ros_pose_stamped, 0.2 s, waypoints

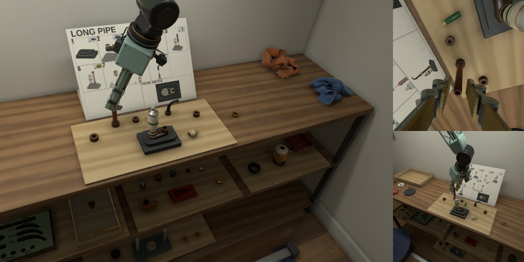R 610 482 119, -35 20 -92, -49 -87 0, 35. Camera 453 -324 732, 37 64 -67, 90 -43 9
pose: {position: {x: 0.6105, y: 0.4819, z: 0.1195}, orientation: {x: -0.946, y: 0.249, z: 0.198, w: 0.054}}
gripper: {position: 0.0345}

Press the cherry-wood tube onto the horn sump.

pose: {position: {x: 0.6105, y: 0.4820, z: 0.1205}, orientation: {x: -0.946, y: 0.249, z: 0.198, w: 0.054}}
gripper: {position: 0.0000}
